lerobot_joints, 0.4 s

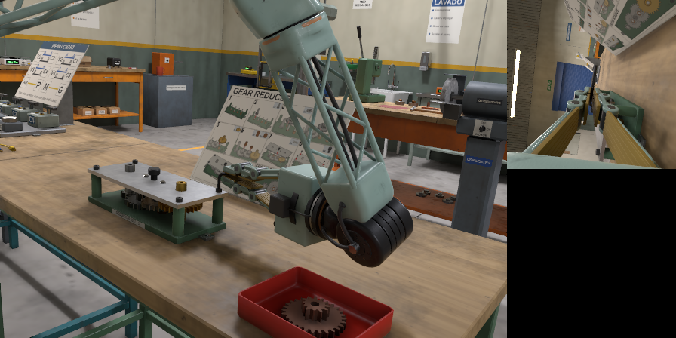R joints 44 64 88 57 106 -67, 697 -271 116, 15 99 0, 0 0 -100, 6. Torso joints 81. Base. Camera 37 -883 356, 74 63 -24, 66 -75 7
{"j1.pos": 44.4, "j2.pos": 63.6, "j3.pos": 88.0, "j4.pos": 57.4, "j5.pos": 106.4, "j6.pos": -66.5, "grip.pos": 3, "t1.pos": 81.1, "forward.pos": 0.0, "left.pos": 0.0, "turn_left.pos": 0.0}

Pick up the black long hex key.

{"j1.pos": 44.4, "j2.pos": 63.6, "j3.pos": 88.0, "j4.pos": 57.5, "j5.pos": 106.4, "j6.pos": -66.6, "grip.pos": 12, "t1.pos": 81.1, "forward.pos": -0.1, "left.pos": 0.0, "turn_left.pos": 0.0}
